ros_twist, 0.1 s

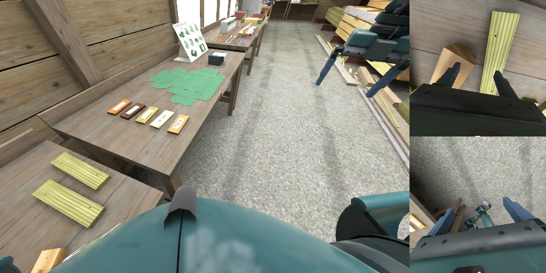R 421 -445 316, 1 1 -100, -64 -77 -1, 110. L 221 767 81, -3 1 -100, 88 -48 -3, 77. Base. Camera 108 -12 502, 67 -8 -73, -12 -99 0

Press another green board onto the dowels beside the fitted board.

right_twist: {linear: {x: 0.000, y: 0.000, z: 0.000}, angular: {x: 0.00, y: 0.00, z: 0.00}}
right_gripper: {position: 0.110}
left_twist: {linear: {x: 0.079, y: -0.072, z: -0.014}, angular: {x: -0.03, y: 0.02, z: 0.46}}
left_gripper: {position: 0.076}
cmd_vel: {linear: {x: 0.000, y: 0.000}, angular: {z: 0.00}}
